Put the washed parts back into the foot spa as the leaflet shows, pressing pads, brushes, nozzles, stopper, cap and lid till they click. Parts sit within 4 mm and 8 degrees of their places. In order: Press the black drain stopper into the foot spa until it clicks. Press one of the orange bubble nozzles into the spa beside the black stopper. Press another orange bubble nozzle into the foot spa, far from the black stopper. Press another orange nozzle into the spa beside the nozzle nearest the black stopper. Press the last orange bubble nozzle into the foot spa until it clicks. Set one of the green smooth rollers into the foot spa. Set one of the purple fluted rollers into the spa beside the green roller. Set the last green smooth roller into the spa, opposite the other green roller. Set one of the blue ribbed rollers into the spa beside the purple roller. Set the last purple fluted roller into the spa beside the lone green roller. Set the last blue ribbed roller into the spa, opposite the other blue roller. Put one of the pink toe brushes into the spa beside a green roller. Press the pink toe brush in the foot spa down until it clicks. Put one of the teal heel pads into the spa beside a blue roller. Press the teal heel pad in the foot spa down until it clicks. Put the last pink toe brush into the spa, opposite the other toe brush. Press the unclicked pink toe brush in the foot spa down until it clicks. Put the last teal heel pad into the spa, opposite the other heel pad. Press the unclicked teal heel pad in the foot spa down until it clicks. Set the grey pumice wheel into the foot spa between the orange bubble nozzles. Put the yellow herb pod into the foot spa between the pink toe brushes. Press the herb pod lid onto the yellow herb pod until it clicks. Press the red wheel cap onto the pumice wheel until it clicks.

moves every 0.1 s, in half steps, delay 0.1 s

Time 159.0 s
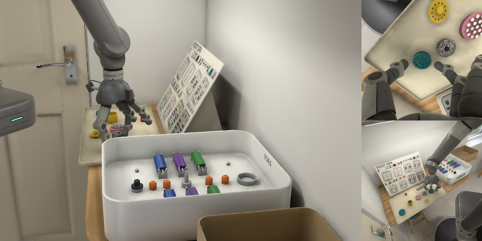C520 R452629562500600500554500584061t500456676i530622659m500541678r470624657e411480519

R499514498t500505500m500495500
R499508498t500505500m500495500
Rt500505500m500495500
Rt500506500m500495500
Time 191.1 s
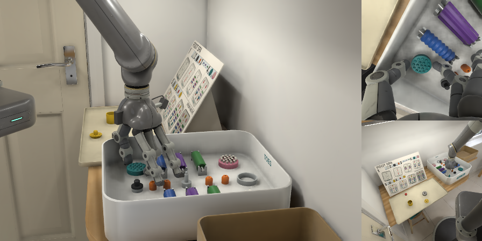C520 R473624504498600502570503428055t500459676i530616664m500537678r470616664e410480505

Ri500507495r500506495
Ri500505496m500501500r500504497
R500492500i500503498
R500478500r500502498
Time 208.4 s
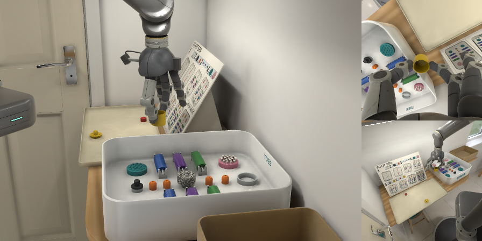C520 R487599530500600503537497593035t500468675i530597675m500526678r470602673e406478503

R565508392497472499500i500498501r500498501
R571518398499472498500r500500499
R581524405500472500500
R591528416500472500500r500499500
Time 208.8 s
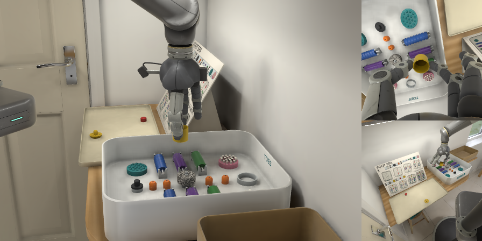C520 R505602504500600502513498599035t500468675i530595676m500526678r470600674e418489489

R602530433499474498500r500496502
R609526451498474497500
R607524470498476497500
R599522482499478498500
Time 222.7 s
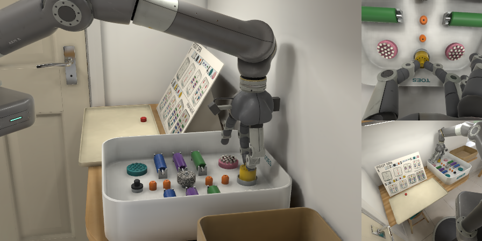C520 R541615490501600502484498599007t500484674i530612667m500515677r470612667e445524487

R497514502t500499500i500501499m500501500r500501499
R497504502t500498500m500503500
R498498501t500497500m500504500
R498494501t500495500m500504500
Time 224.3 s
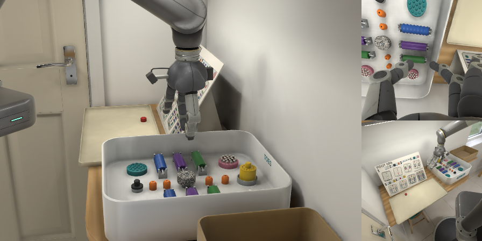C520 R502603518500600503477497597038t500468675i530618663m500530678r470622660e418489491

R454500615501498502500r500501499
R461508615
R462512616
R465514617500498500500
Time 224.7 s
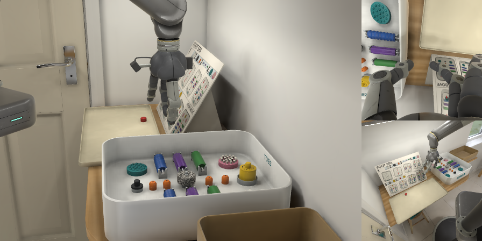C520 R490603546500600503476497597038t500468675i530619662m500530678r470625657e417485503

R464518615500500500500
R464522615
R465524614500502500500
R468528615
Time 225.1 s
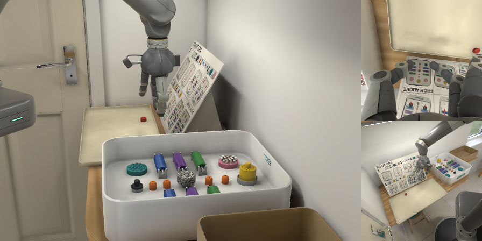C520 R483607569499600502476498597038t500468675i530619662m500530678r470625657e420486512

R469530616500502500500
R468530615
R470528614502502499500
R469526609
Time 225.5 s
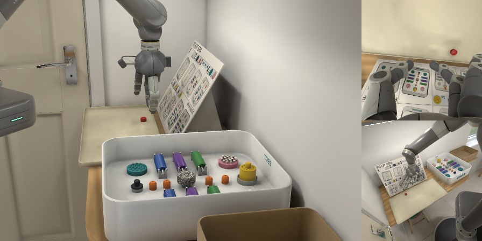C520 R475614598499600501478499598038t500468675i530619662m500530678r470625657e427494531

R470526599502502499500
R475526579502502499500
R483526554
R490520528
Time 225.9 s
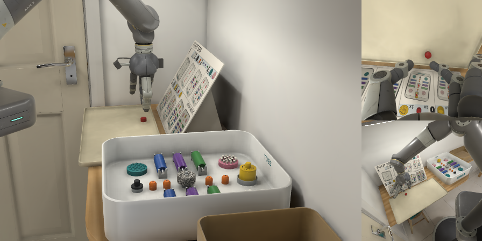C520 R469620618499600501480499598038t500468675i530619662m500530678r470625657e429501543

R497508509502500499500
hold
hold
R499502498m500499500
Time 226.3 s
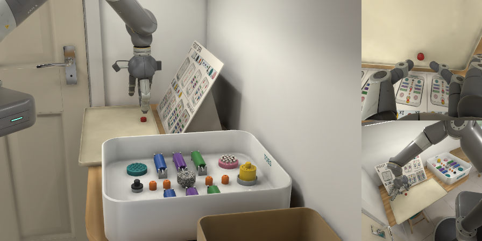C520 R468622621500600501480498598038t500468675i530619662m500530678r470625657e429502544

R499518498t500504500m500495500
R498534497
R499536498m500495500
R499530498t500504500m500495500
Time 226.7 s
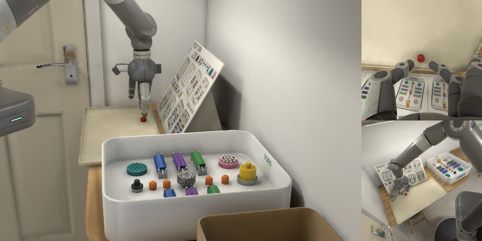C520 R468626620500600502480498598032t500470675i530619662m500526678r470625657e430504545

R499522498m500495500
R499514498t500504501m500495500
R500506500t500504501m500495500
Rt500504500m500495500
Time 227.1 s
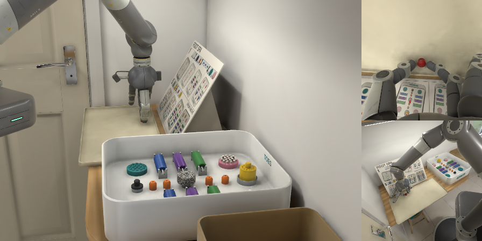C520 R468631620500600502480498598023t500474675i530619662m500521678r470625657e432506546

Rt500505500m500495500
Rt500501500m500499500
Rt500504499i500505496m500494498r500498501
Rt500507497i500501499m500489495r500495505
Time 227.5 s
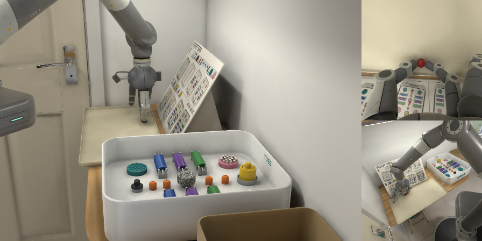C520 R468632620500600502480498598018t500477676i530619662m500518679r470624657e432506546

Rt500510496i500496503m500485493r500493506
Ri500492506m500486494r500492506
Rt500510497i500493505r500492506
Rt500509497i500497502m500488496r500492506
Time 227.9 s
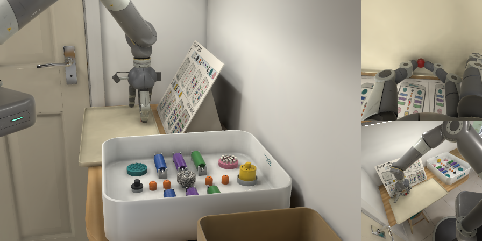C520 R468632620500600502480498598014t500478676i530611668m500516677r470616664e432506546

Rt500505499i500502499m500494499r500492505
Ri500506496m500494498r500493504
Ri500508494r500497502
R499498498
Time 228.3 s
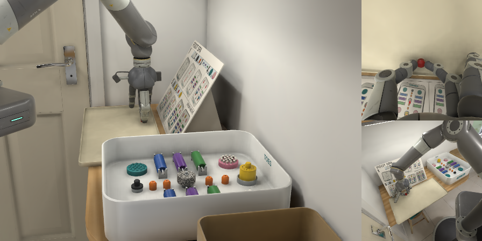C520 R468631620500600502480498598015t500478676i530611668m500517678r470607670e432506546

R501480494i500504497r500502499
R505460482500502500500
R513452448500506500500
R522456411500510500500
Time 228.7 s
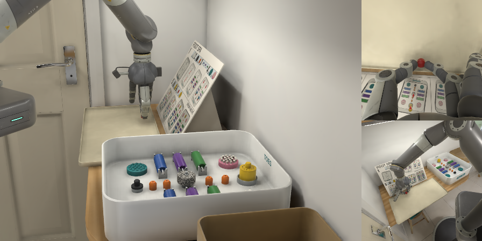C520 R469626617500600502481498598015t500478676i530614666m500517678r470609669e431503544

R530462389500512500500r500501499
R530466382501512502500
R530468382499512503500
R531466381498512501500
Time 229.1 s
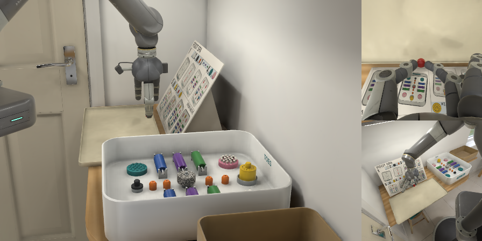C520 R475617592500600503490497599015t500478676i530616665m500517678r470609668e426493528

R530466382498512501500
R529468380498512501500
R530470379498512501500
R531470381498512501500
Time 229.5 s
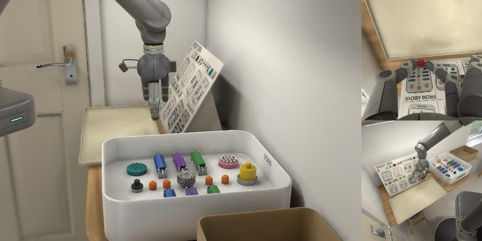C520 R482610566500600503499497600015t500478676i530616665m500517678r470610668e419486514

R531470381498512501500
R530472379498512501500
R530476379500512500500
R531482381500512500500
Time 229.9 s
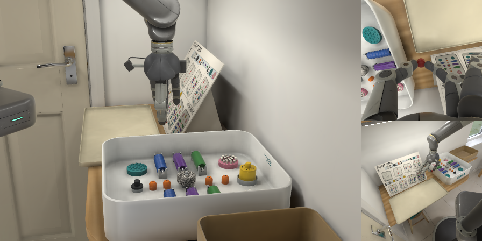C520 R490603536500600503509497600015t500478676i530616665m500517678r470610668e412482501

R532490378497514499500
R532500378497512499500
R532508378498512501500
R532514378500512500500
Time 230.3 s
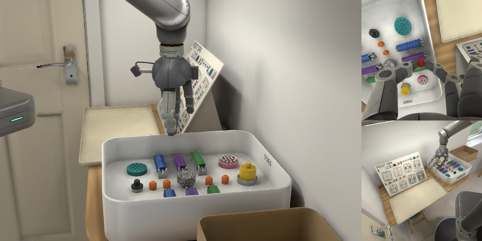C520 R497602508500600502519498598015t500478676i530616665m500517678r470610668e413484492

R529518387500512500500
R525522400500512500500
R520528429499508498500
R512530456497504499500
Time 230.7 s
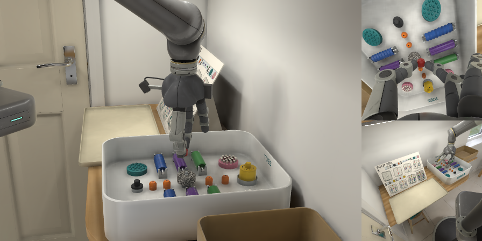C520 R503608486500600503527497596015t500478676i530616665m500517678r470610668e417490483

R504518481
hold
R500500500
hold
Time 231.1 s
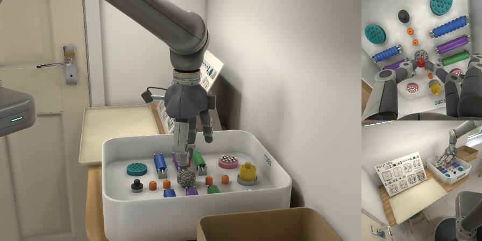C520 R503610484500600502527498596015t500478676i530616665m500517678r470610668e418492482

hold
R500508500
R501518502
R503520501
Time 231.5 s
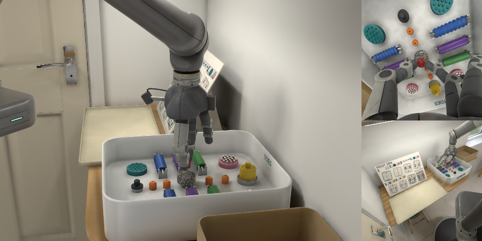C520 R504611484500600502527498596015t500478676i530616665m500517678r470610668e418492482

R500518500
R498514501
R500512500
hold
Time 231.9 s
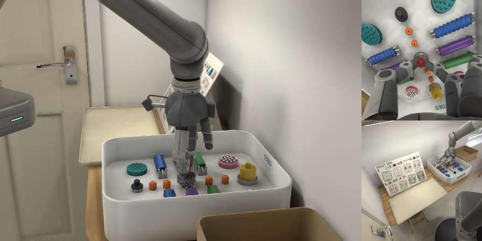C520 R504615484500600502527498596015t500478676i530616665m500517678r470610668e420493481

R500502500
hold
Rt500505498m500492497r500499501
R500504500r500500501
R500508500i500502498r500503498
R498514501i500503497m500492498r500504497
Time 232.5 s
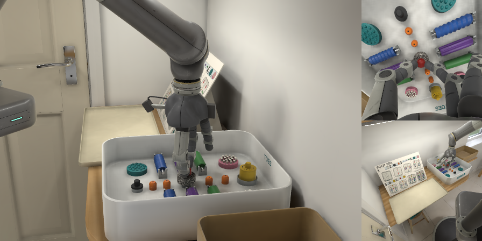C520 R504616484500600502527498596015t500478676i530616665m500517678r470610668e420494481

R498520501t500506498m500491497r500504497
R498524501500500500500t500507498m500490497
Rm500488497
R498518501t500508498m500486496
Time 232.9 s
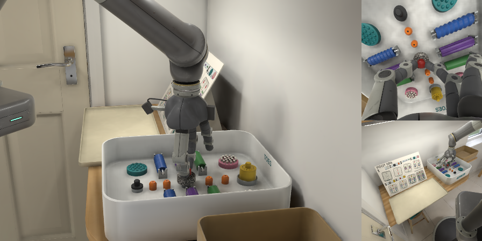C520 R504617484501600501527499596016t500478675i530613667m500518677r470614665e421494481

Rt500509497r500499500
Rt500510497i500505496m500484495r500499501
Rt500507498i500504497m500488496
R498512501t500502499i500502499m500496499r500501500
R498508501t500499500i500499500m500501500
R498504501t500498500i500499501m500502500
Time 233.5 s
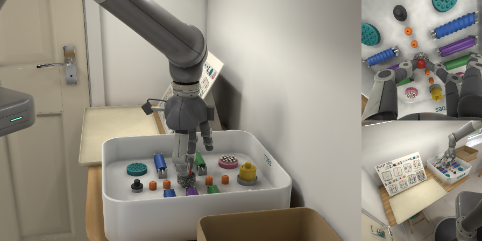C520 R504617484501600501527498596017t500478675i530614666m500518677r470615665e420494481

R498498501t500497500m500503500r500500499
R498494501t500496500i500497502m500504500r500501499
R498488501t500486501i500505496m500515501r500505496
R489464502t500488501i500509493r500506495e477482498
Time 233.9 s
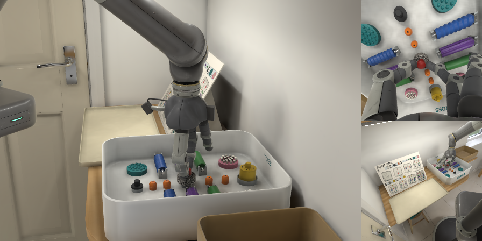C520 R504616484500600502527498596022t500475675i530613667m500521677r470613667e420494481

R474440505i500511491
R437430510i500507494r500505496
R403432521i500504497m500502500
R387440525i500505496r500506495
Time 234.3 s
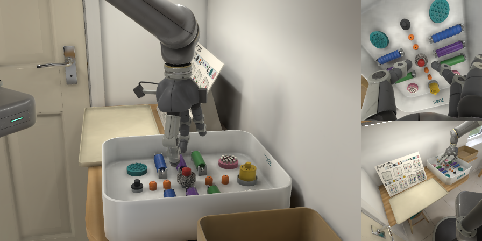C520 R497605486501600501527498596046t500464676i530620661m500534678r470615665e411486483

R380450525498500501500t500499500i500504497r500505496
R382458525r500505496
R387462525
R388468524501500504500r500503497
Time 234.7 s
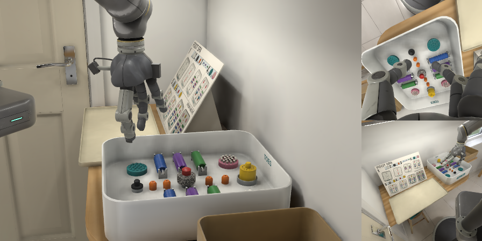C520 R471593491502600500527499596048t500463676i530624658m500535678r470622660e386471496

R395472522
R416486518r500503497
R441504513
R470510505
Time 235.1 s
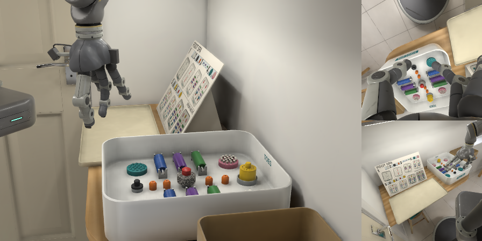C520 R449588496501600500527500596048t500463676i530624657m500535678r470622660e367466515

hold
hold
hold
hold
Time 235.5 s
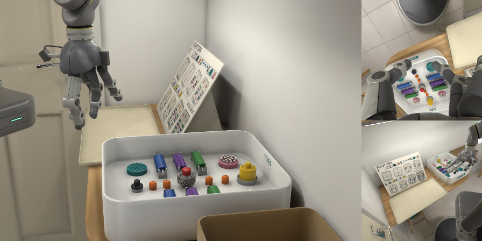C520 R445589496500600500527500596048t500463676i530624657m500535678r470622660e364466518

hold
hold
hold
hold
